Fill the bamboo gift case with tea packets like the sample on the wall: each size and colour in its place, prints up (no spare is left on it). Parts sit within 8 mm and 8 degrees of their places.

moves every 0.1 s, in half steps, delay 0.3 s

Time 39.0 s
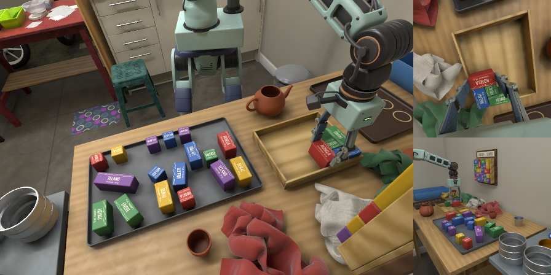C549 R568622340500600501469499595070e532528416

hold
hold
R500502500500500500510
hold
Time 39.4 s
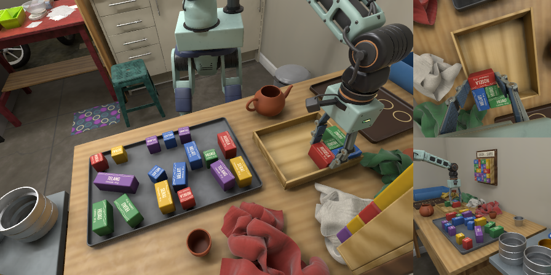C549 R568623340500600500469500595070e532528416

hold
hold
R500492500
R500482500
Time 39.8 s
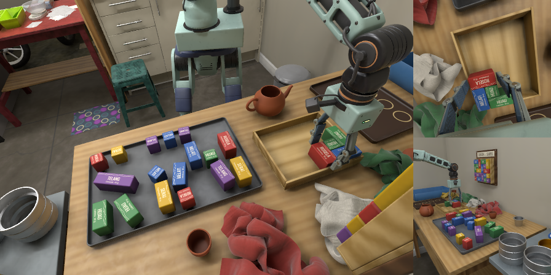C549 R568623340500600500469500595080e532528416

R492466497
R475454495
R449454492
R422466491
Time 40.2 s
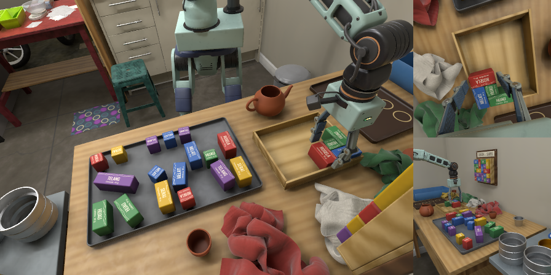C549 R568621340500600500469500595080e532527416

R406480486
R402490485502498500500
R400496485
R400500485
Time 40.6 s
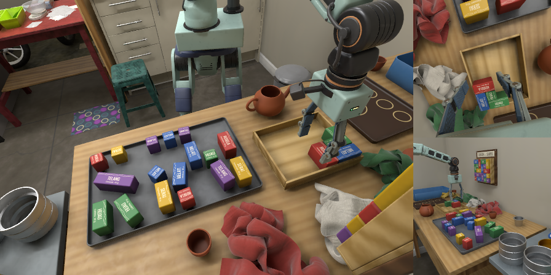C549 R555612338500600500469500595080e527519417

R400502485
R400504485
R410508486500498502500
R424512488
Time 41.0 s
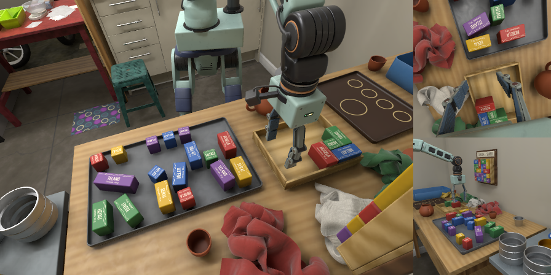C549 R533612335500600501468500595080e517513416

R445514492
R467514496
R486512498
hold
